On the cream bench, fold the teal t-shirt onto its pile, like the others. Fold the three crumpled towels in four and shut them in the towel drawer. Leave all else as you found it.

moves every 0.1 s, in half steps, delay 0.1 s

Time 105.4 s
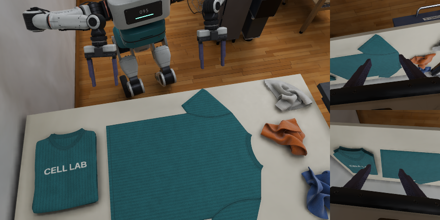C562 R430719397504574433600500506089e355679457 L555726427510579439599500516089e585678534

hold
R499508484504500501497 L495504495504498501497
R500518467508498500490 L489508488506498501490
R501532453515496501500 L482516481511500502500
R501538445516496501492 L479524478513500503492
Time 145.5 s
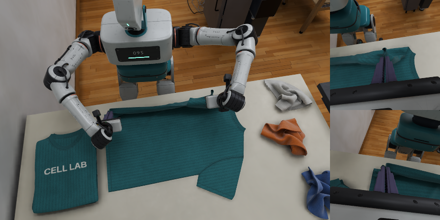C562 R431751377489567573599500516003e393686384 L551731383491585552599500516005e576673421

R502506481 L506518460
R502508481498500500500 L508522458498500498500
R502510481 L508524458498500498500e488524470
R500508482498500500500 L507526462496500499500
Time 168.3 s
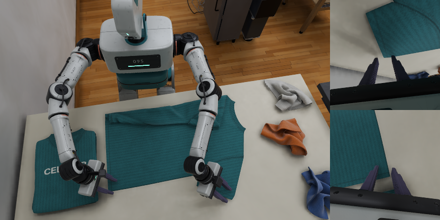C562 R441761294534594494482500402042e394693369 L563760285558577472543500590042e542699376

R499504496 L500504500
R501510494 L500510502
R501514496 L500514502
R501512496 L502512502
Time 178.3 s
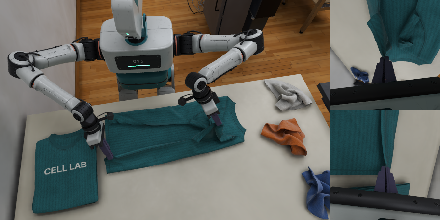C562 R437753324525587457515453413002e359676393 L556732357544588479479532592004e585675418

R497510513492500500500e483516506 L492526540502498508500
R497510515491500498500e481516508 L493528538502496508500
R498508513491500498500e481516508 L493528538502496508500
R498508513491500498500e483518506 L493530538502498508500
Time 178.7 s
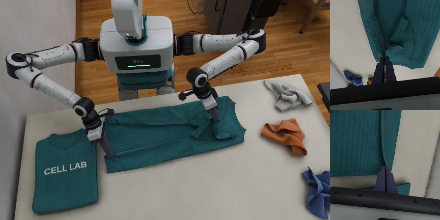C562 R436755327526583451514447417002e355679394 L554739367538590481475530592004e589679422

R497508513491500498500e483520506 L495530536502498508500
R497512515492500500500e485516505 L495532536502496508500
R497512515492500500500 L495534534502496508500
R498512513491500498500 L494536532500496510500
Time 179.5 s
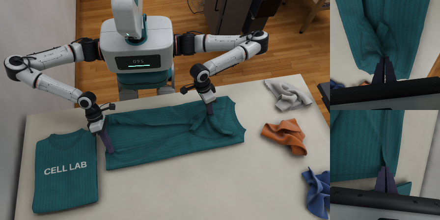C562 R435760333527576441513437424002e349686397 L552754380528594483468526591004e597690430

R500516510496500499500 L496534521
R500512508496500499500e492524500 L497526515500500502500
R499510506e488524500 L498520511
L499510506
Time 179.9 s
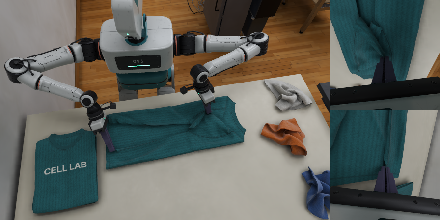C562 R435763335528574439512434426002e347691396 L551760384527595483467526591004e599694432

hold
R500500500
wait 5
R499500504 L500502500
R498502509 L500504500
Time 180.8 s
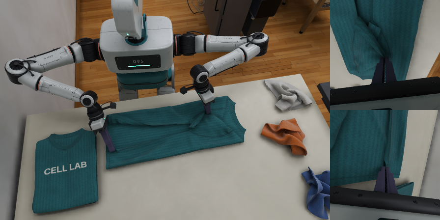C562 R435763335528574439512434425002e347691397 L551760384526595483467525591004e599694432

R498502509 L500506500
R500504508 L500506500
hold
L500500500498500500500
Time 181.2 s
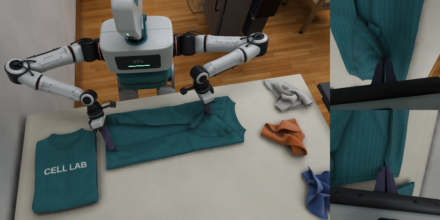C562 R435764337528574439512434426002e346692397 L551761384527595483467525591004e599694432

hold
hold
R500500500498500500528 L500500500500500500526
hold
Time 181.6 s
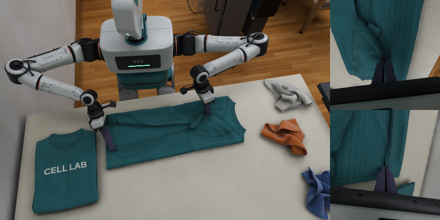C562 R435764337528574439512434426002e347692397 L551761384526595482467526591004e599694432

hold
hold
hold
hold
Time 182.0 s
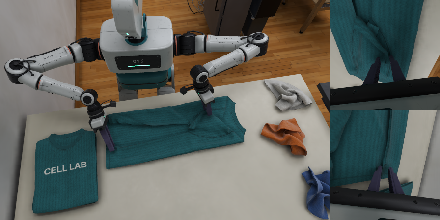C562 R435762337528573438512433427028e346691397 L551761384526595482467526591030e599694432

R497512507 L500500500
R495510513508502500500 L499496506502502502500
R495506524511500502500 L497490513505502505500
R494498532515500503500 L496482519510502510500
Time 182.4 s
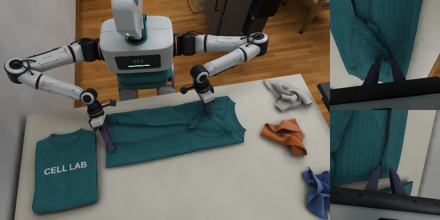C562 R434762338528574439512435425029e346691398 L551761385525595483468525591030e599695434

R495488534517500503505 L497478523513502512505
R497478523519502504500 L497476517510502510500
R500474512522502508510 L499474506508500509510
R504472507524502509500 L500472500508500509500
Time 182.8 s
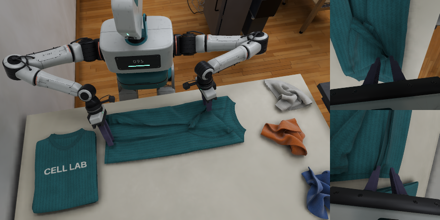C562 R433759344525583449513445417030e347685399 L550756389517598490467515593032e600697438

R504468507525504511515 L500470498506502509505
R503462505523504512500e536458487 L502468498506502507500
R505460505522502510503e534462489 L501470496506500507503e496486501
R503468504518502507500 L501476494505500505500
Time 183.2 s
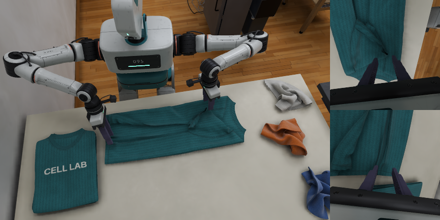C562 R434751345517592465515462409048e355677396 L550749389511599495467508594049e600695439

R502476502513502505500 L501482494503500504500
L501492496
hold
R500500500 L500500500
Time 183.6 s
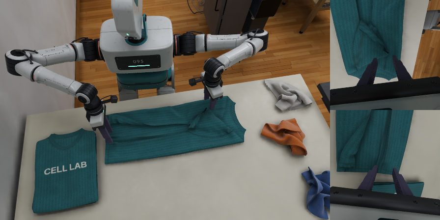C562 R435747346513595472516470406048e357675395 L550746388508600497467506594049e600694438

hold
R500498500
R500492500e498490500 L500490500e500490500
R500476500e498476500 L500476500e500474500
R500462500e500462500 L500462500e500462500
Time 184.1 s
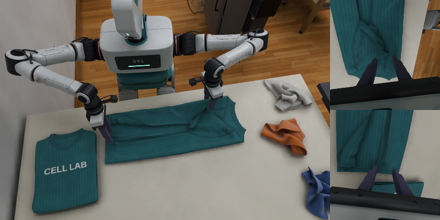C562 R435745346513595472515470406048e357672395 L550744388508600497467506594049e600692438

R500452500e500456502 L500452500e500456498
R500450500e500456502 L500450500e500454498
R500454500e500458500 L500454500e500456498
R500456500e500458500 L500456500e500456500
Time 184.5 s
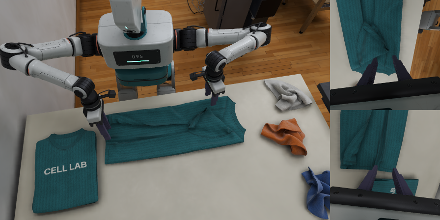C562 R435735346513595472515470406048e357663395 L550733388508600497467506594049e600682438

R500460500e500460500 L500460500e500458500
R500470500e500462498 L500470500e500464500
R500486500e500474498 L500486500e502476500
hold
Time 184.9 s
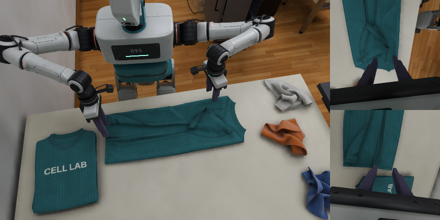C562 R435727346513595472515470406048e357655395 L550726388509600497467506594049e600674438

hold
hold
hold
hold
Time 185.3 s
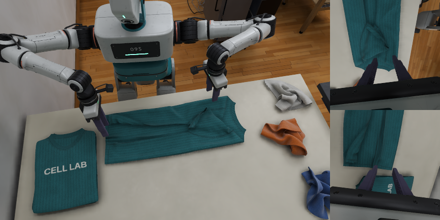C562 R435727346513595472515470406048e357655395 L550726388508600497467506594049e600674438

B500500504
B500500512
B500500521
L502500502 B500500530
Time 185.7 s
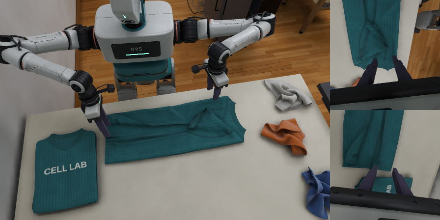C562 R439727345514595473519470406048e360655391 L553726391509600497464506593049e601674443

B500500540
R502500500 B500500548
B500500555
B500500562
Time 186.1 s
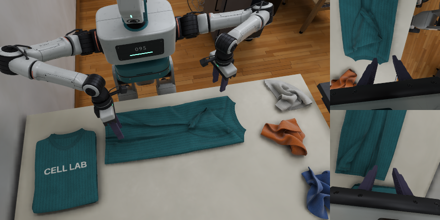C562 R456727342518595475532470410048e371655377 L562726404509600498451506587049e602674463

L500500502 B500500568
B500500572
B500500575
B500500578
